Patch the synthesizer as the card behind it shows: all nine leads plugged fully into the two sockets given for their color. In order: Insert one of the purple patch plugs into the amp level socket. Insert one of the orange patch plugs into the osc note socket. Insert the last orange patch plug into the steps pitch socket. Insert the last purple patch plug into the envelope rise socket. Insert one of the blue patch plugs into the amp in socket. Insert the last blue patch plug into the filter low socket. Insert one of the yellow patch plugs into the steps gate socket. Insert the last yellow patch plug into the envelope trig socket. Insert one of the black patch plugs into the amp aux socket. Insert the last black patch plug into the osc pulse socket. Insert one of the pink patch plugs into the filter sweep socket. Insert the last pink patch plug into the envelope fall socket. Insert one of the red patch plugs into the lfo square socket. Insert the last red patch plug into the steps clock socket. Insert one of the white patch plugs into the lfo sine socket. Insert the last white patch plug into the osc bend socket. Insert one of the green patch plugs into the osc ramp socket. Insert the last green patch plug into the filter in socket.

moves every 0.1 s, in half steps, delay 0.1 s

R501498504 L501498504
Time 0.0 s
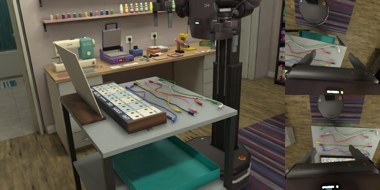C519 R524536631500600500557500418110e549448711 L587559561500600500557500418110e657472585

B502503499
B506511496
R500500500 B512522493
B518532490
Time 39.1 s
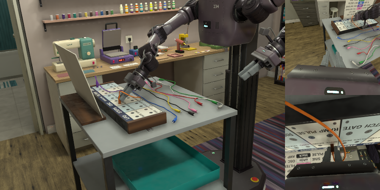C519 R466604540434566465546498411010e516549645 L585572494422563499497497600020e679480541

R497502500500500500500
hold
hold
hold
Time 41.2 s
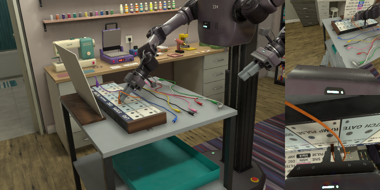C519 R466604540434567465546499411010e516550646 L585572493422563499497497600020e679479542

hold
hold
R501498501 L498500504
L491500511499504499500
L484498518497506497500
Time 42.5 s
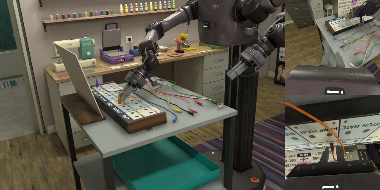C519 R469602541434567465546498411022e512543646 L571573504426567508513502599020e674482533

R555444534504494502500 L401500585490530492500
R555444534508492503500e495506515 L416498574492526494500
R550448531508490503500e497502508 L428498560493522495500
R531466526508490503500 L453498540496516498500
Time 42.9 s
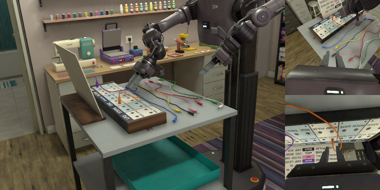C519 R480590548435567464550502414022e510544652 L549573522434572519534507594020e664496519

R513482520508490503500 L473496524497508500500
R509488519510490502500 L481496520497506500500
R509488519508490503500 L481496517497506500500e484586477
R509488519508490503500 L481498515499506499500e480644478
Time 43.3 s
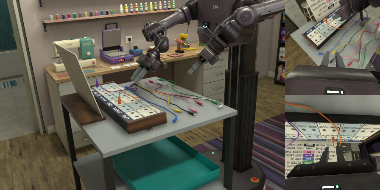C519 R483586552436568463557509418022e509544654 L542573527436574522541509591020e661509514

R509488516508490503500 L487500515499506499500e471660489
R509488516508490503500 L488500519499506499500
R509488519508490503500 L486500521499506499500
R509488519507490502500 L482496522497506500500
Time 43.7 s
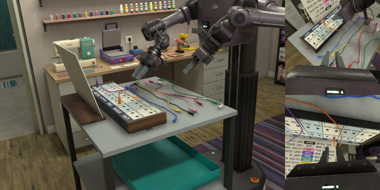C519 R485584555437568462562515423022e508543655 L538574529437574524545509589020e656531512

R509488519507490502500 L482498522499506499500
R509488519508490503500e494484503 L482498519499506499500
R507486531517480506500e484472518 L466500528499510499500
R504480564531456513500e479478557 L435502554496520498500
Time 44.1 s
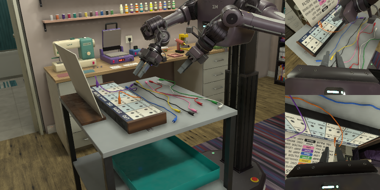C519 R487581558439569462568520429022e507542657 L534573533439575526549510586020e648539511

R498480593543438518500e474486594 L407500579494530497500
R486486613547426522500 L389498595494536497500e341502507
R479488619550420525500 L383498601493538498500e350456507
R480488621548416529500 L385496597494536500500e362432515
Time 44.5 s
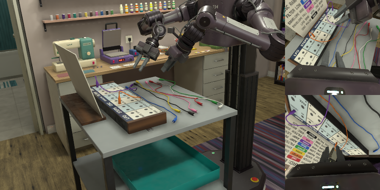C519 R486578576447574458585546473022e502537677 L515574548447577536567511574020e618547512

R483488618545414529500 L390496590497534503500e368430531
R482490617542412532500 L400496580498530504500e377450549
R480490615538410533500 L412498572500526503500e391454559
R482490617535410533500 L429498559501516501500e417460554
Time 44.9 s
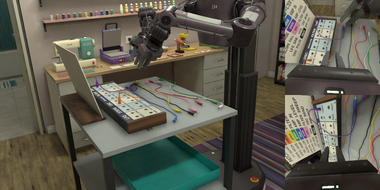C519 R481576602459578453565561545022e506530708 L490574568459579546584513553020e589533518

R480490618534410534500 L447496540501506501500e443480547
R479490617531410537500 L469498525e464492532
R481490612527410538500 L485498511e479496519
R482490611524408538500 L497498503500500503500
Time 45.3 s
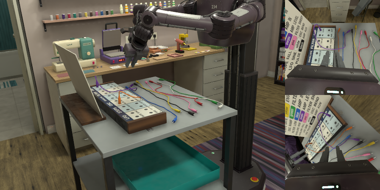C519 R475574629471581449503553584022e522523733 L477574578463579549588513546020e576527528

R482490611520410536500
R481490610515412538500 L503500497
R482492605512414537500
R484492598510424532500
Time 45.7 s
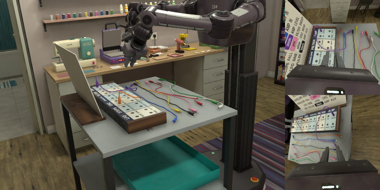C519 R471572653484583446435532569022e535518744 L476574578462578549588514546020e575528528

R487492590507438526500
R490494572505458520500
R495496554502478511500
R497496535501492504500
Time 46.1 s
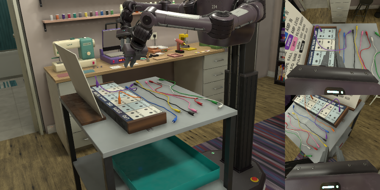C519 R467571673493583444406513532022e539516746 L476575578462578549588514546020e575528528

R498496518
R501498507
R503498500
hold
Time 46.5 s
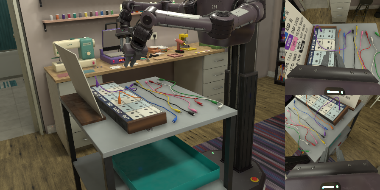C519 R465570679493583444405511529022e540516746 L476574578462578549588514546020e575528528

hold
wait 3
R504498496 L504498499
R506498495
hold
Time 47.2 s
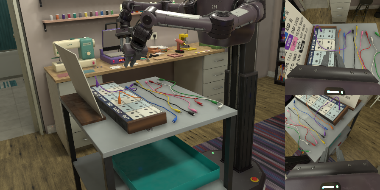C519 R466570678493583445405511529022e540516746 L476574578462578549588514546020e575528528

L504498499
hold
B500500498
B500500488
B500500471
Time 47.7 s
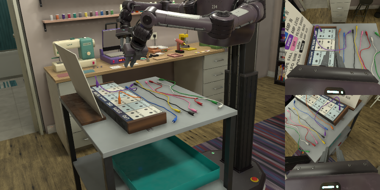C519 R466570678493583445405511529022e540516746 L476574579462578549588514546020e575528528

B500500455
L504498504500500500500 B500500444
B500500441
B500500444
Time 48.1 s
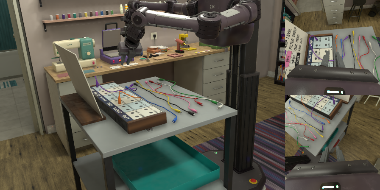C519 R472570697486583446409511541022e554516755 L470574596468578553593514535020e562528534

B500500456
B500500473
hold
hold
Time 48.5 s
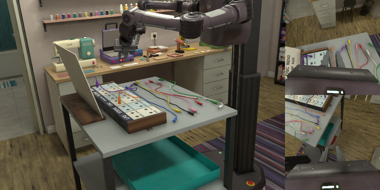C519 R482570717479583448416511553022e571516763 L466574618476578557597514522020e548528543

hold
hold
hold
hold
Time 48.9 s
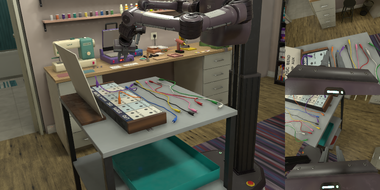C519 R481570716479583448416511553022e571516763 L465575616476578557597514522020e548528542

hold
hold
L501508499
L501522504
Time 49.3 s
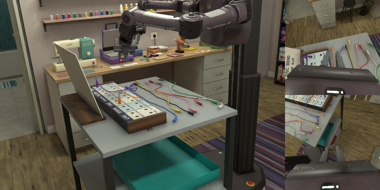C519 R481570716479583448416511553022e571516763 L465575617476578557597514522020e548528543

L498548513
L494572517
L492584518
L492584518501500501500
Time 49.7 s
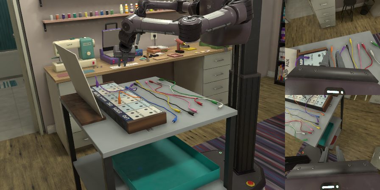C519 R481570716479583448416511553022e571516763 L464587620476578557597514522020e547534547

L495570515
L497552511
L500532506
L503516503
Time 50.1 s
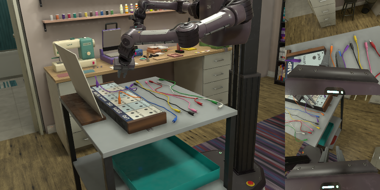C519 R481570716479583448416511553022e571516763 L462602624476578558597514521020e546539551

hold
hold
L503498497
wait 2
L495514518500506500500
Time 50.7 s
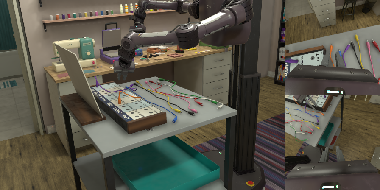C519 R481570716479583448416511553022e571516763 L462603624476578558597514522020e546539551

L487528533501510499500
L484534536500508500500
L487536528
L494534517
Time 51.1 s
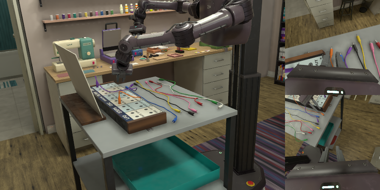C519 R481570716479583448416511553022e571516763 L459609630479578559598514517020e543539562

L498532507
L500524500
L504518499
hold
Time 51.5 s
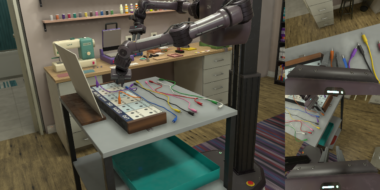C519 R481570716479583448416511553022e571516763 L457616632479578559598514516020e542540570

L506502497
hold
hold
L504498499500500500480
hold
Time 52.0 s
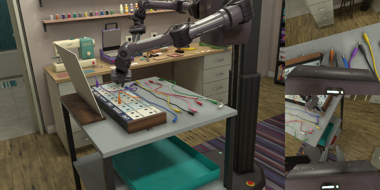C519 R481570716479583448416511553022e571516763 L457617632479578559598514516020e542541570

hold
hold
hold
hold
hold
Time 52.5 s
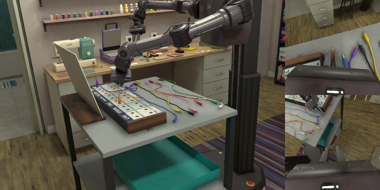C519 R481570716479583448416511553022e571516763 L457617632479578559598514516010e542541571

hold
hold
L507498499
hold
L507498499
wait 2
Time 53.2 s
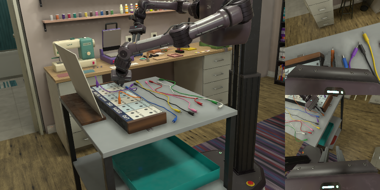C519 R481570716479583448416511553022e571516763 L457617632479578559598514516010e542541570

L507492496
L508482490501498499500
L511462482502492496500
L514446474502480490500
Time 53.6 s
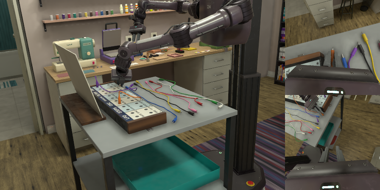C519 R481570716479583448416511553022e571516763 L457616632479578559598514517010e542541568

L517432463504458480500
L522426456506438471500
L525426450509422465500
L529430446512412462500
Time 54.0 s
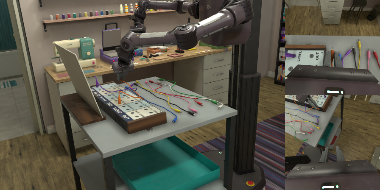C519 R481570716479583448416511553022e571516763 L461600623471580552585496553010e548541549

L533440441516408464500e529518457
L537448434519406467500
L542458430520406471500
L544466427522406474500
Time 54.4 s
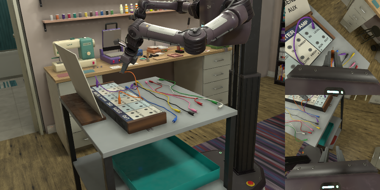C519 R481570716479583448416511553022e571516763 L467588611462583540535473590010e554544541

L547476424526406479500e537484445
L549484423529404482500e540456434
L550490425532404485500e544456438
L552496423533406489500e549474447
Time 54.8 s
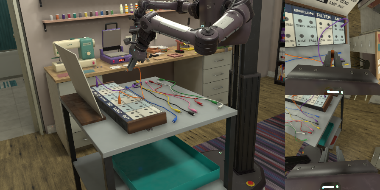C519 R481570716479583448416511553022e571515763 L479582593450584522456453577010e566539525

L552498423534406493500e552480453
L552498423537406496500e554486459
L552496423540406502500e560496462
L552498423541408506500
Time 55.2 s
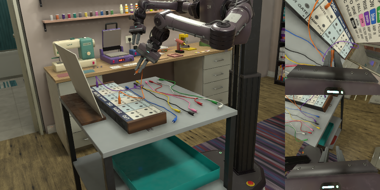C519 R481570716479583448416511553022e571516763 L490582576443582506419443514010e580536515

L550496422542410510500
L548496422545410513500
L543496420546412518500
L535496417547414522500
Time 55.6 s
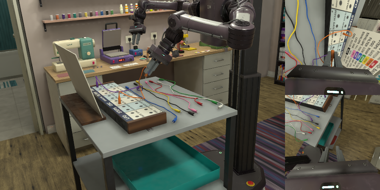C519 R481570716479583448416511553022e570516763 L500581559436577490440443443010e596535508

L521496413548414526500
L501498412548418529500
L474500421548422532500
L451506431547428533500
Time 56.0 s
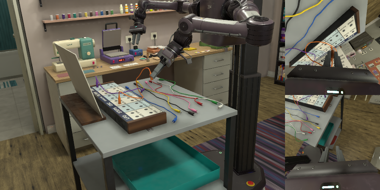C519 R482570716479583448416511553022e570516762 L503581540433569475501466406010e607533506

L446526446540440532500
L454546458530454527500
L473558476516474518500
L492560491508490509500
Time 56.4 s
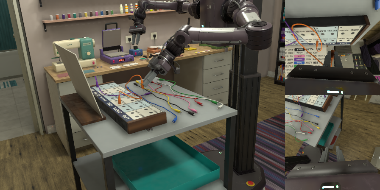C519 R481570716479583448416511553022e570516762 L492587529431563464542495410010e605537507

L501552499
L503540500
L501526501500500500500
L501514501
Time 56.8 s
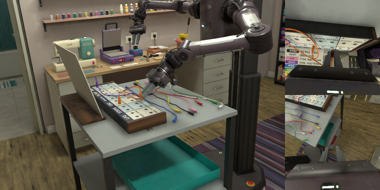C519 R482570716479583448416511553022e570516763 L491599528431562463547500412010e606541508

hold
L503500500
hold
hold
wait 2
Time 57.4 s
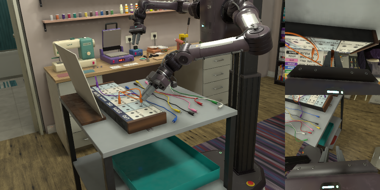C519 R481570716479583448416511553022e570516763 L491600528431562463547500412010e606541508

hold
L500500500
hold
L500498500
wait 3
L501504501
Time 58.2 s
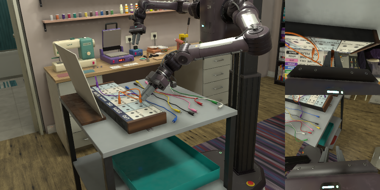C519 R481570716479583448416511553022e570516762 L490600528431562463547500412010e605541509

L501508501
L501510501
L503510500
L503510500
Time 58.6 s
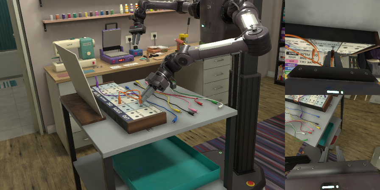C519 R481570716479583448416511553022e570516762 L490602529431562463547500412010e605542509

L503512497
L501514499
L501518499
L503520497
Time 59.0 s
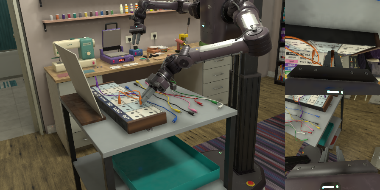C519 R482570716479583448416511553022e570516762 L490603529430561462547500412010e605543509

L503524497
L504524499
L504528499
L504532499
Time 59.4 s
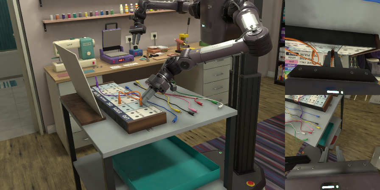C519 R482570716479583448416511553022e570516762 L491604529429560462548500412010e605543509

L504536499e491504502
L506540500
L506544500
L506550500
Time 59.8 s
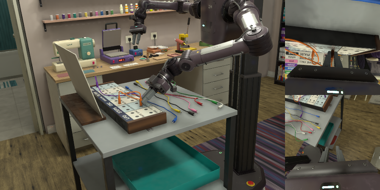C519 R482570716479583448416511553022e570516762 L491604529429558461548501412010e604543509

L507554502
L508556500
R496500496 L496504496500500500500
hold
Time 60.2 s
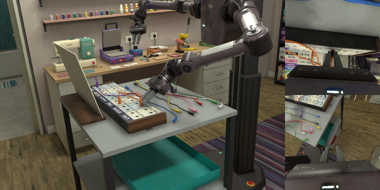C519 R482570716479583448416511553022e570516762 L491605529428557461548501412010e605543509

L497500497501500499500
L497500497
hold
hold
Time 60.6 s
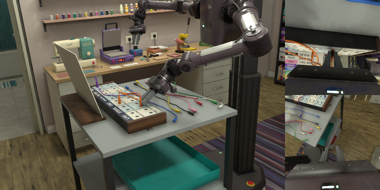C519 R481570716479583448416511553022e570516762 L490605529429558461548501412010e605543509

hold
L497498497
hold
hold
L501500499500500500500
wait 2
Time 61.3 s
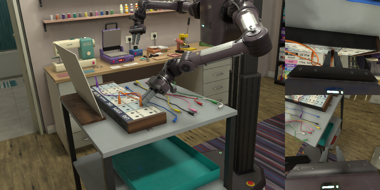C519 R481570716479583448416511553022e570516762 L490605528429559461548501412010e605543509

hold
L503498500
hold
hold
hold
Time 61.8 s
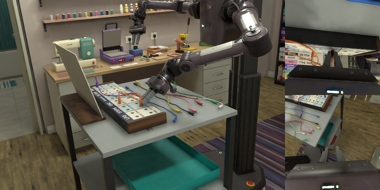C519 R481570716479583448416511553022e570516763 L490605528429559461548501412010e605543509

L501498499500500500513
hold
hold
hold
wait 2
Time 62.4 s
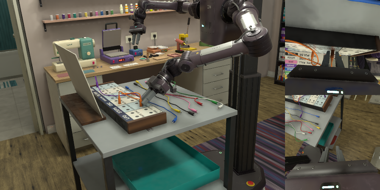C519 R481570716479583448416511553022e570516763 L490605528429559461548500412023e605543509

hold
L503500500
hold
L507494502501500501500
L514486506
L531474513
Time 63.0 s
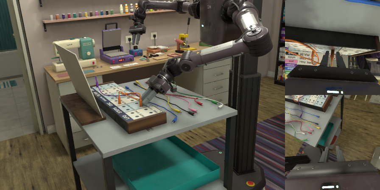C519 R481570716479583448416511553022e570516763 L492604529429558461548501412023e606542509

L546464521
L558454528501500499500
L561452534504500496500
L547460533510500491500
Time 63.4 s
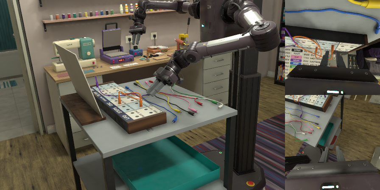C519 R481570716479583448416511553022e570516763 L501596535429559462548502412023e611538507

L531472528515500487500
L527478524516498485500
L526478522516498485500e462506505
L519480526518498484500e450502505
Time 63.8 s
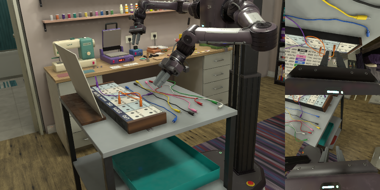C519 R481570716479583448416511553022e570516762 L508589541435569469548507413023e610538507

R504498499 L513486529519498483500e444502510
L508490530518498481500e444494507
L507488531518498481500e446464503
L506488533518498481500e450446502
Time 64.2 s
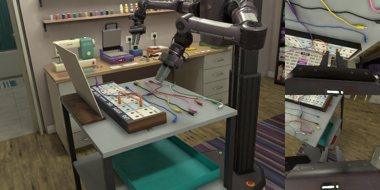C519 R481570716479583448416511553022e570516762 L511586548445581479550512415023e600537508

L501490540522496477500e446442506
L493496555530496467500e430442518
L483496564534494461500e421452526
Re494506500 L474500575539494454500e410458538
